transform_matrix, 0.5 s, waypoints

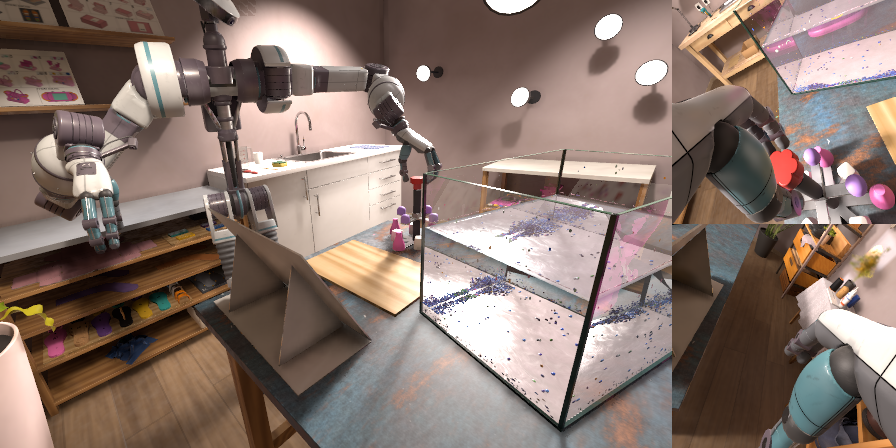R 447 -362 252, 0 0 -100, 100 0 0, 119, tips 21 -14 152, 30 130 154, 6 130 155. L 466 522 242, 0 -1 -100, -87 -49 1, 57, tips 21 -19 153, 30 -97 155, 6 -97 155. Camera 1262 -199 470, -84 42 -34, 47 88 -7
right matrix: 0.001 1.000 0.000 0.447 1.000 -0.001 -0.001 -0.362 -0.001 0.000 -1.000 0.252; gripper: 0.119; thumb: 0.021 -0.014 0.152; index: 0.030 0.130 0.154; middle: 0.006 0.130 0.155
left matrix: 0.486 -0.874 0.001 0.466 -0.874 -0.486 -0.014 0.522 0.013 0.006 -1.000 0.242; gripper: 0.057; thumb: 0.021 -0.019 0.153; index: 0.030 -0.097 0.155; middle: 0.006 -0.097 0.155

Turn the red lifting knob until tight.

right matrix: 0.000 1.000 0.000 0.448 1.000 0.000 -0.001 -0.362 -0.001 0.000 -1.000 0.251
left matrix: 0.951 -0.308 -0.003 0.468 -0.308 -0.951 -0.002 0.523 -0.003 0.002 -1.000 0.242; gripper: 0.047; thumb: 0.021 -0.024 0.153; index: 0.030 -0.091 0.155; middle: 0.006 -0.091 0.155
